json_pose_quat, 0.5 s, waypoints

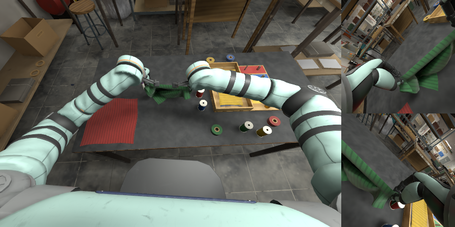R 520 -64 109, 0 0 -100, 100 -6 0, 0, tips 12 33 105, 18 43 106, 3 40 106. L 512 133 129, 0 0 -100, -100 -1 0, 0, tips 14 -40 102, 17 -48 104, 3 -41 105. Base. Camera 142 4 583, 44 3 -90, 5 -100 -1
{"right": {"position": [0.520, -0.064, 0.109], "rotation": [0.001, -0.729, -0.684, 0.002], "gripper": 0.000, "thumb": [0.012, 0.033, 0.105], "index": [0.018, 0.043, 0.106], "middle": [0.003, 0.040, 0.106]}, "left": {"position": [0.512, 0.133, 0.129], "rotation": [0.001, -0.711, 0.704, 0.000], "gripper": 0.000, "thumb": [0.014, -0.040, 0.102], "index": [0.017, -0.048, 0.104], "middle": [0.003, -0.041, 0.105]}, "base": [0.000, 0.000, 0.000]}

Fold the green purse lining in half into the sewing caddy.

{"right": {"position": [0.494, -0.064, 0.055], "rotation": [0.000, -0.722, -0.692, 0.000], "thumb": [0.018, 0.070, 0.083], "index": [0.015, 0.019, 0.092], "middle": [0.005, 0.025, 0.097]}, "left": {"position": [0.482, 0.136, 0.077], "rotation": [0.002, -0.711, 0.703, -0.001], "thumb": [0.018, -0.066, 0.085], "index": [0.017, -0.029, 0.094], "middle": [0.005, -0.029, 0.098]}}
